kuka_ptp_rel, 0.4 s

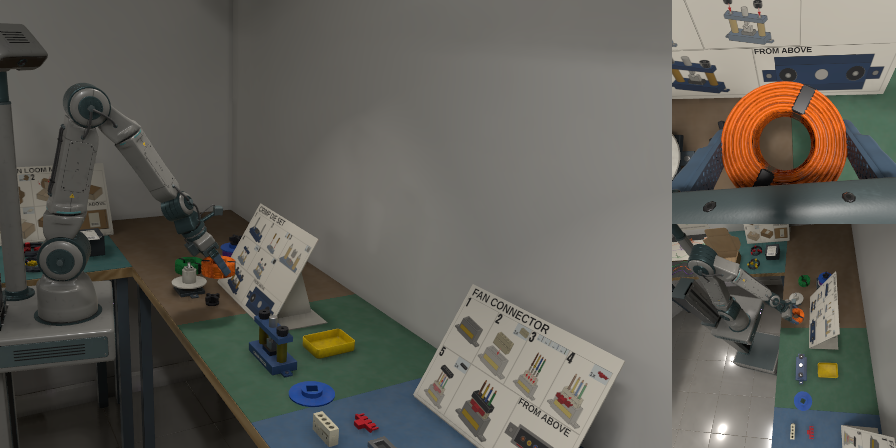R joints 7 5 18 142 -49 0 -134, 464 81 1013, 52 13 -84, 23 -97 0, 94. Torso joints 550. Camera 164 -1706 1670, 33 90 -28, 94 -33 5

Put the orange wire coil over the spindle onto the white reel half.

PTP_REL {A1 -30.54, A2 0.76, A3 -26.42, A4 -0.51, A5 -7.12, A6 -0.87, A7 10.84}
GRIP(84.0)
